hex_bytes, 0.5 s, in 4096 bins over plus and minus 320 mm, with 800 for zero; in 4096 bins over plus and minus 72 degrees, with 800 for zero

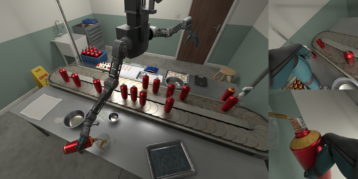R -419 897 317, -44 57 -69, 35 -60 -72, 70, tips 15 5 124, 21 88 125, 4 91 125, -12 89 121. L 581 488 1160, 0 100 0, -76 0 65, 96, tips 15 12 123, 21 -106 124, 4 -106 125, -13 -107 122. Base. Camera 1837, -1 70 72, 100 1 0

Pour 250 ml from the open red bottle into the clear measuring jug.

7FB8047F77F57EF7F86CB800800800800800800800800800800800800800800800800800800000800800800800800800800800800800800800800800800
